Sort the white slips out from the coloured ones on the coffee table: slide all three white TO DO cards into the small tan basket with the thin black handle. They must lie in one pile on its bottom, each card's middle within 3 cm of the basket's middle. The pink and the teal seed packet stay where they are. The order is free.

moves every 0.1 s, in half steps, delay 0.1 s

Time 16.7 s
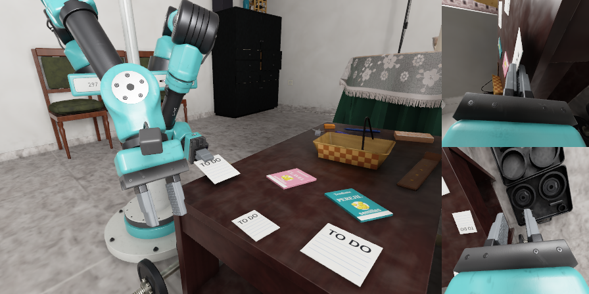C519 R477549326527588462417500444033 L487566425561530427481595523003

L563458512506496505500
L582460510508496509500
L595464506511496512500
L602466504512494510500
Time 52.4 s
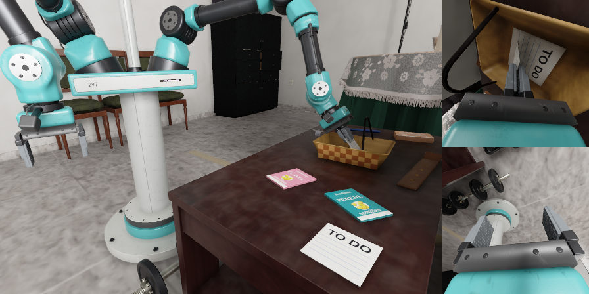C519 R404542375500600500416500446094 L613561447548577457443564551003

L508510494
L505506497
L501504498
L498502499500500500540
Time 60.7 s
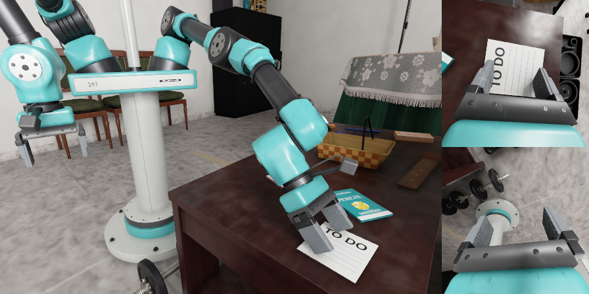C519 R404542375500600500416500446094 L549573340546572448425500434074

L480514523509500508500
L479514524511500509500
L478514526512500510500
L478514529512500510500
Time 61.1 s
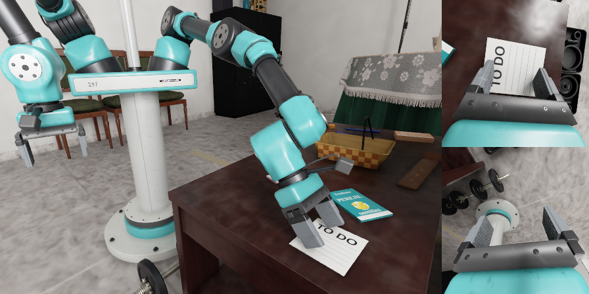C519 R404542375500600500416500446094 L546573343542577452425500434074

L478514529512500510500
L478514529512500510500
L478514526512500510500
L476514527514500512500
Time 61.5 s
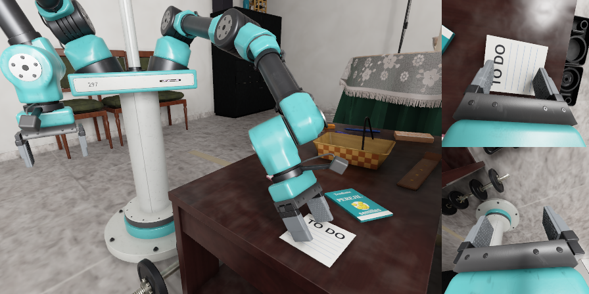C519 R404542375500600500416500446094 L543574348537582458425500434074

L476514527514500512500
L479514527512500510500
L481514526511500509500
L485512521509500508500
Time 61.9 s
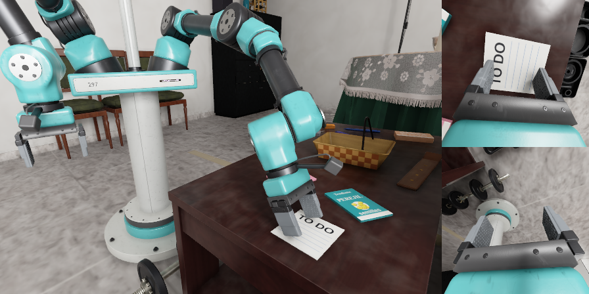C519 R404542375500600500416500446094 L539574352532588464425500434074

L487512518508500507500
hold
hold
hold
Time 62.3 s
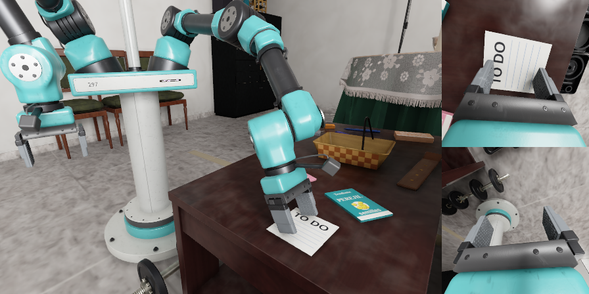C519 R404542375500600500416500446094 L538574354529590467425500434074

L492512509505500504500
L488512514508500507500
L482514521514500512500
L476514527518500516500
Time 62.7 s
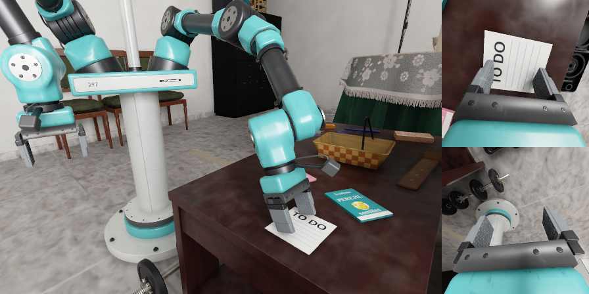C519 R404542375500600500416500446094 L537574355527591470425500434074

L472514529520500517500
L471514530521500518500
L471514530521500518500
L472514529523500520500
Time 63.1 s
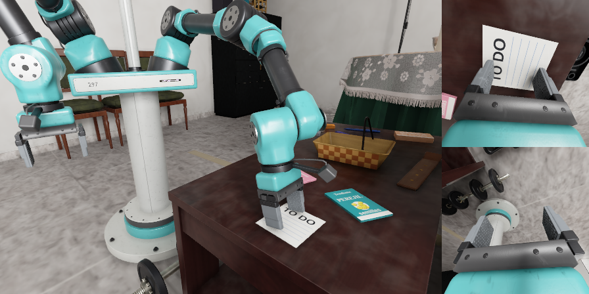C519 R404542375500600500416500446094 L532575360516597483425500433074

L471514530521502518500
L471514530520504517500
L471514530517510514500
L474512530511516509500
